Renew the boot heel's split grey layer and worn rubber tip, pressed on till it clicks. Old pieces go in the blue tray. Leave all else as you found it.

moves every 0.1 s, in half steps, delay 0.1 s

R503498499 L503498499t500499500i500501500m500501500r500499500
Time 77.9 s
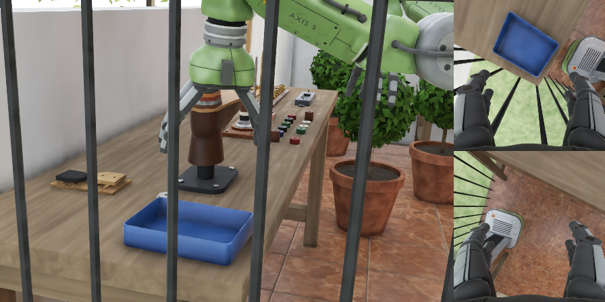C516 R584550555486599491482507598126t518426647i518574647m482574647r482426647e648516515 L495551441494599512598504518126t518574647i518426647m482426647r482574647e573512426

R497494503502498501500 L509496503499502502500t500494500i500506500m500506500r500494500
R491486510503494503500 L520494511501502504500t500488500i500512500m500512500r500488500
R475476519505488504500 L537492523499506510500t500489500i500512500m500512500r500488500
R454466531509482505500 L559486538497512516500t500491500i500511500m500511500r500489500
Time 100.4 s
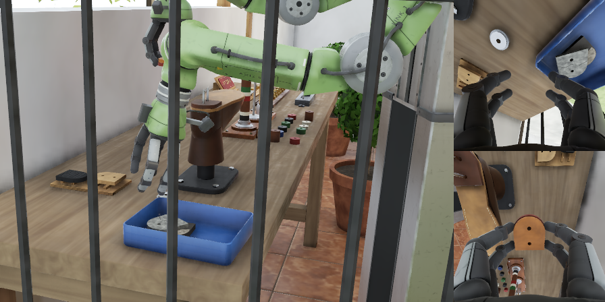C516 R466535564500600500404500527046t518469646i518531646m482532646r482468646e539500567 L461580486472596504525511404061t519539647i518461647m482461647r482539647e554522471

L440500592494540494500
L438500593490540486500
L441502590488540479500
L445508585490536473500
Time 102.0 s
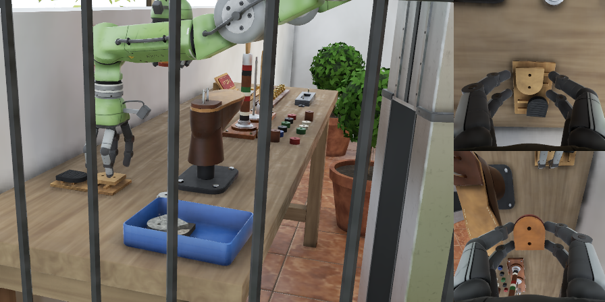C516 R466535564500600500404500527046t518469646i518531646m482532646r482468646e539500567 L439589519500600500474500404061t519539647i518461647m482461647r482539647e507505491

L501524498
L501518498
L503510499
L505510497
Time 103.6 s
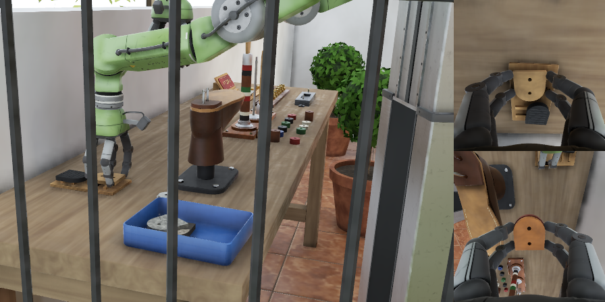C516 R467535564500600500404500527046t518469646i518531646m482532646r482468646e539500567 L438593519499600499474499403051t519534647i518467647m482469647r482536645e506505492

L506500500i500510498
L506490500503498499500r500492500
L506476500503494503500r500494500
L513454500506482508500
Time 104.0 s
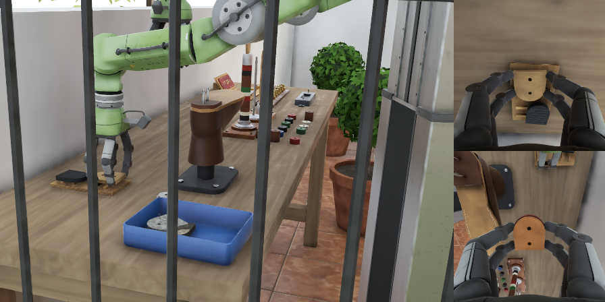C516 R466535564500600500404500527046t518469646i518531646m482532646r482468646e539500567 L439592520499600500475500403051t519534647i518467646m482469646r482534646e507506491

L523436499509470511500
L535422501513460517500
L543412504517452518500
L549408506520448517500
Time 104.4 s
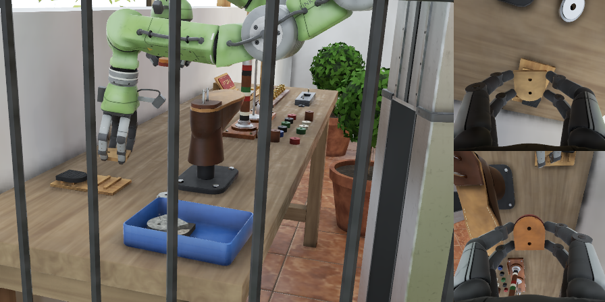C516 R467535564500600500404500527046t518469646i518531646m482532646r482468646e539500567 L445574520485599508504508400051t519534647i518467646m482469646r482534646e525514485

Re498502499 L549410506522448516500e575508472
L551410506522448509500
L553410507520448502500
L554412507517448493500
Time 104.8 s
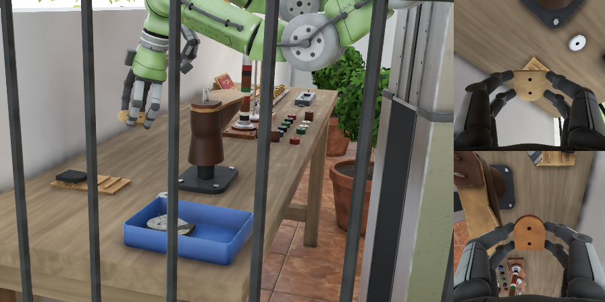C516 R467535564500600500404500527046t518469646i518531646m482532646r482468646e539500567 L454557522473595514536524410051t519534647i518467646m482469646r482534646e537515480

L556412508514448484500
L564418511506448475500
L570428512501448471500
L579446516497448470500
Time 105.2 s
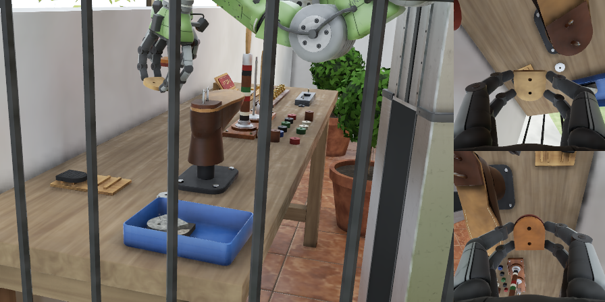C516 R466535564500600500404500527046t518469646i518531646m482532646r482468646e539500567 L467539524480597512571523433051t519534647i518467646m482469646r482534646e540511480

L585470517493450470500
L584494515491454476500
L572512511492460480500
L546524507494472485500
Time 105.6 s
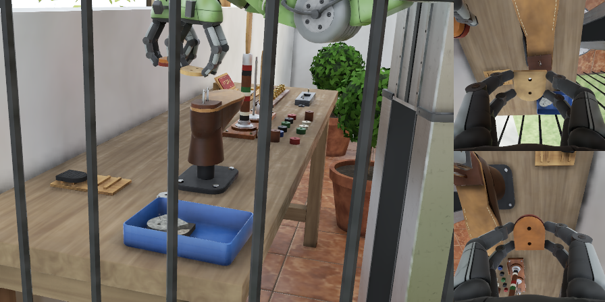C516 R467535564500600500404500527046t518469646i518531646m482532646r482468646e539500567 L486535527497600503594504466051t519534647i518467646m482469646r482534646e544503482

L520528502496484492500
L506522500497494497500
L502512501499498497500
hold
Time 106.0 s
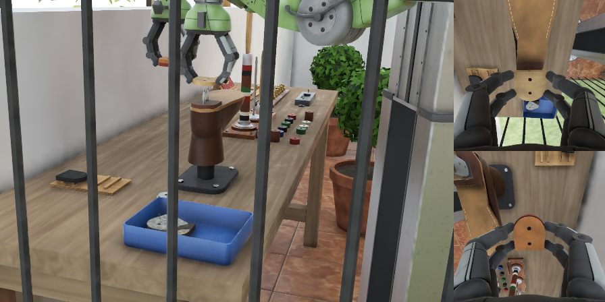C516 R466535564500600500404500527046t518469646i518531646m482532646r482468646e539500567 L489540528501600500596499473051t519534647i518467646m482469646r482534646e544505482

L503500499
hold
hold
L503502499499504502500
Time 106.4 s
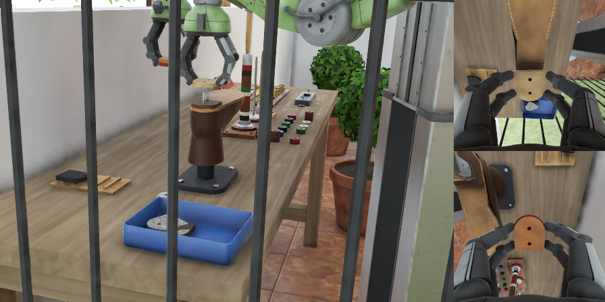C516 R467535564500600500404500527046t518469646i518531646m482532646r482468646e539500567 L489540528501600500596499473051t519534647i518467646m482469646r482534646e544505482

L502508501499506504500
L502516501499506502500e505508497
L502522501e503508497
L503526499e506510496
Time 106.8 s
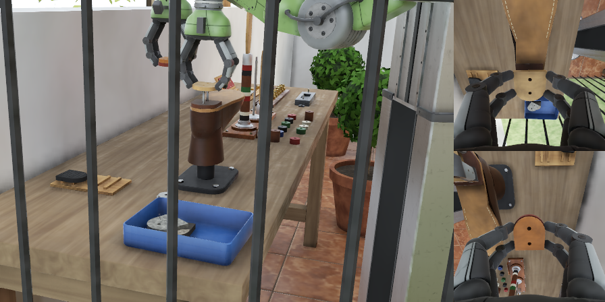C516 R466535564500600500404500527046t518469646i518531646m482532646r482468646e539500567 L489542528500600500595500469051t519534647i518467646m482469646r482534646e545506482

L503528499e506508496
L503524499
L503518499
L503510499
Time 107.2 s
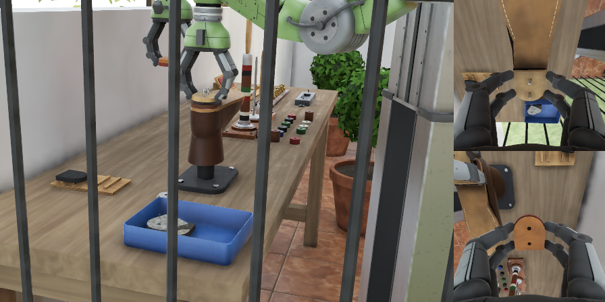C516 R466535564500600500404500527046t518469646i518531646m482532646r482468646e539500567 L489548528500600500595500470051t519534647i518467646m482469646r482534646e545508481

hold
L503500499
hold
Lt500493499i500508499m500506499r500495499
L503500499t500498500i500503500m500502500r500498500
Lt500501500i500499500m500499500r500501500
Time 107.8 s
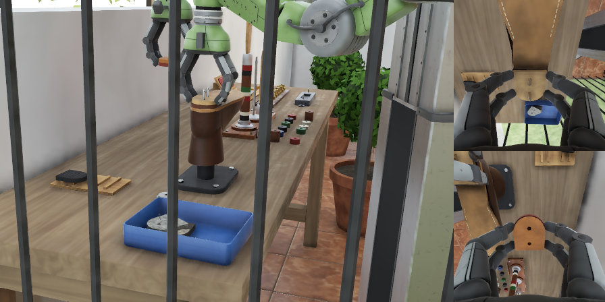C516 R466535564500600500404500527046t518469646i518531646m482532646r482468646e539500567 L489549528500600500595500470051t519534647i518467646m482469646r482534646e546509481

L503486499t500501500i500499500m500499500r500502500
L501470498t500502500i500498500m500498500r500502500
Re500502500 L499456497503508503500t500502500i500498500m500498500r500503500e500470500
L491448497504516508500t500505500i500495500m500493500r500505500
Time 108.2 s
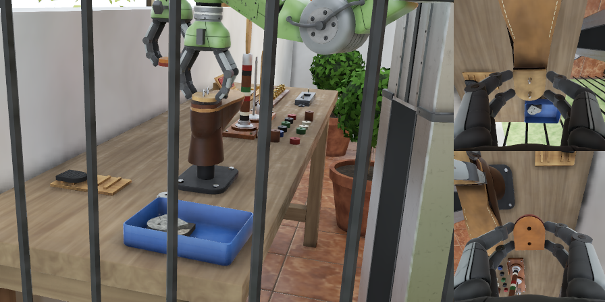C516 R466535564500600500404500527046t518469646i518531646m482532646r482468646e539500567 L489546528500600500595500469054t519536647i518465647m482467647r482535646e545507481

L464458494506530513500
L436474489509544518500
L418488488507552523500r500501501
L413500488505554529500e482512498
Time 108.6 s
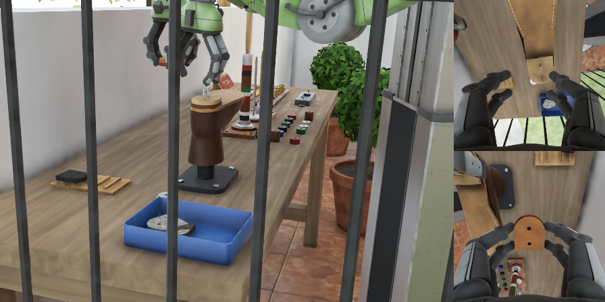C516 R467535564500600500404500527046t518469646i518531646m482532646r482468646e539500567 L480538527491599506586510449063t519540647i518461647m482461647r482540646e544504481

L411506488503554530500e482514498
L411508488496554530500e477514501
L409508489490556524500e460504508
R505498497 L405510488484558516500
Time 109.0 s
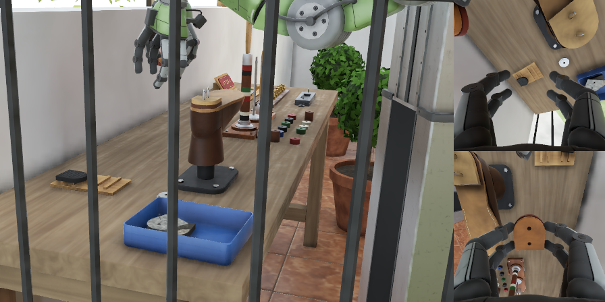C516 R466535564500600500404500527046t518469646i518531646m482532646r482468646e539501567 L457539524474596514549525417064t519540647i518460647m482460647r482540647e536506482

R508500490 L403512489480558504500
R513500481 L402514491475556494500
R525498464 L406514492475554487500
R536498447 L410514491478554482500
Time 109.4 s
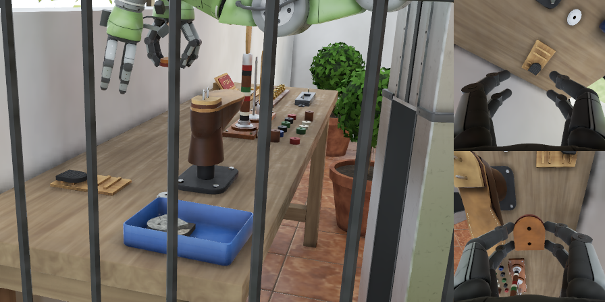C516 R468535561500600500404500527046t518469646i518531646m482532646r482468646e541501567 L436542522480598509508510401064t519540647i518460647m482460647r482540647e515496488

R542498436 L423516491485550482500
R543498432 L435520491489544484500
R547498429 L456524492492532487500
R550500426 L476526496494522492500
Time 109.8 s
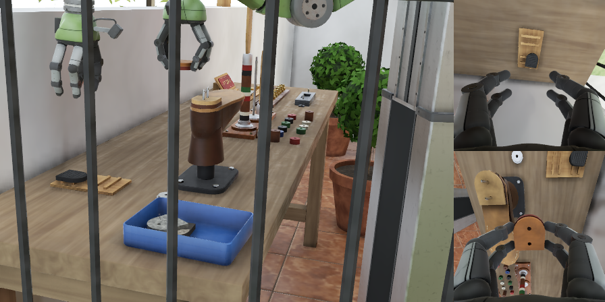C516 R476535549499600500404499527046t518469646i518531646m482532646r482468646e546501566 L421546520495600502477501403064t519540647i518460647m482460647r482540647e497484492

R550504426 L492522497497512497500
R547510429499498497500 L500512500500504500500
R537516445 L503506499
R524520466
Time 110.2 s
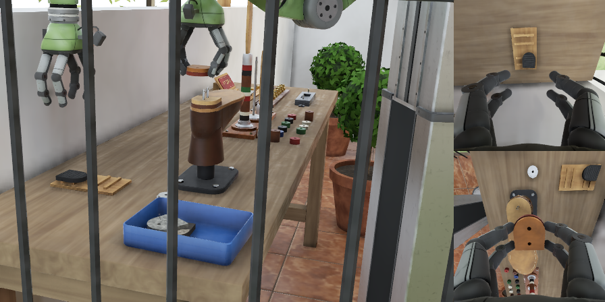C516 R487537532500600501403500526046t518469646i518531646m482532646r482468646e551503566 L417551520500600500466500406064t519540647i518460647m482460647r482540647e490478494

R510518482
R504514495
hold
R502500501 L504498499
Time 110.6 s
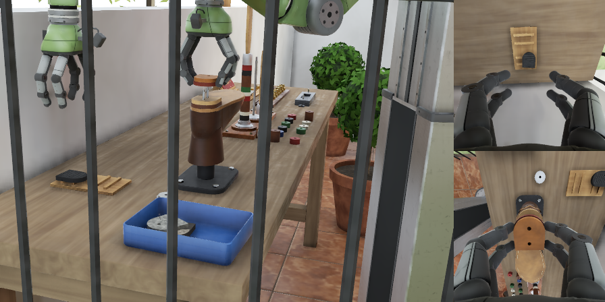C516 R489541529500600500403500526046t518469646i518531646m482532646r482468646e551505566 L417551519500600500466500406064t519540647i518460647m482460647r482540647e490478494

hold
hold
hold
hold
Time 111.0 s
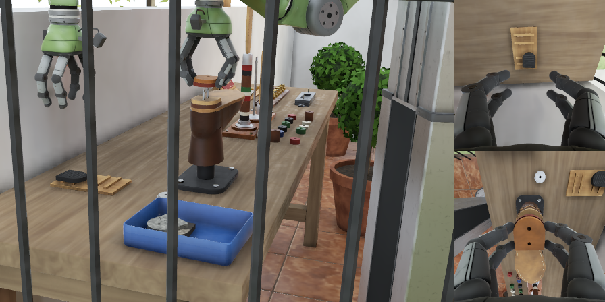C516 R489541529500600500403500526046t518469646i518531646m482532646r482468646e551506566 L417551519500600500466500406064t519540647i518460647m482460647r482540647e490479494

R501504498500502500500
R501510498
R503512499
R503514499
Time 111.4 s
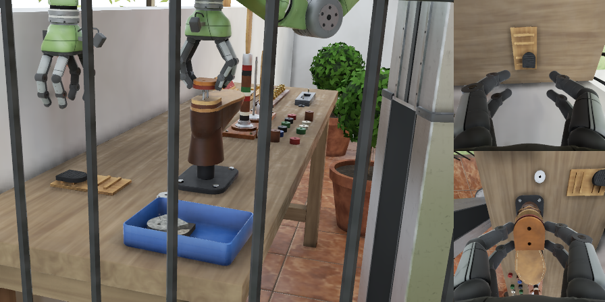C516 R489543529501600500404501527046t518469646i518531646m482532646r482468646e551507566 L417551519500600500466500406064t519540647i518460647m482460647r482540647e490479494

R503518499
R503522499501500503500
R503518499
R503514499
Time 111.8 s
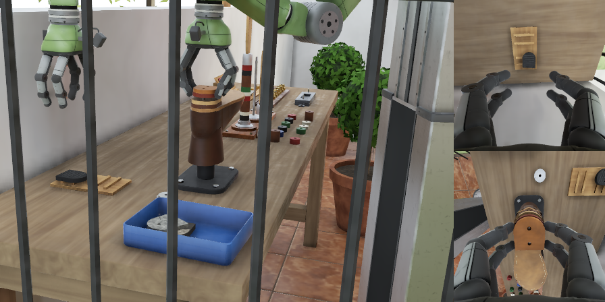C516 R489547529500600500404500527046t518469646i518531646m482532646r482468646e551510566 L417551519500600500466500406064t519540647i518460647m482460647r482540647e490479494

R503508499e500500500
hold
hold
hold
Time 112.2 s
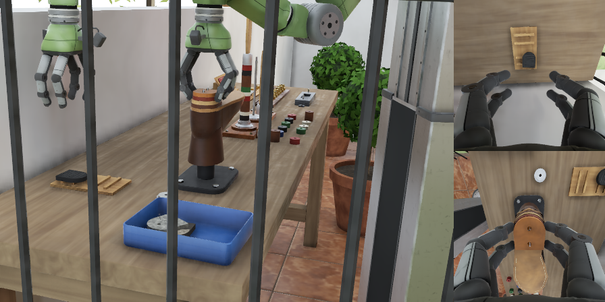C516 R489548529500600500404499527046t518469646i518531646m482532646r482468646e552511566 L417551519500600500466500406064t519540647i518460647m482460647r482540647e490478494

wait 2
R502502501t500507499i500490498m500490498r500510499
Rt500502500i500496500m500496500r500503500
R503492499t500499500i500501500m500501500r500499500
R502478501t500499500i500501500m500501500r500499500
R499462504499500504500t500498500i500502500m500502500r500498500
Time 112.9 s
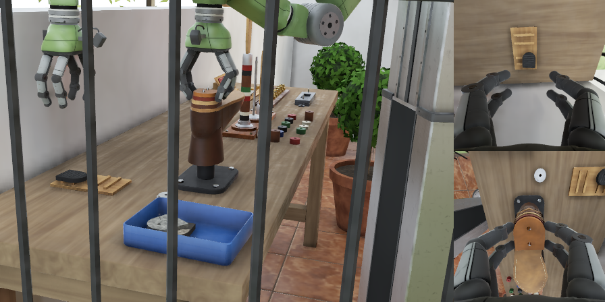C516 R489547529500600500404500527048t518468647i518532647m482533647r482467647e552511566 L417551519500600500466500406064t519540647i518460647m482460647r482540647e490478494

R493452508497500509500t500498500i500502500m500502500r500498500
R479456527494500517500t500494500i500506500m500505500r500495500
R463464547493500521500t500489500i500511500m500511500r500489500
R450474562494500523500t500489500i500511500m500511500r500488500
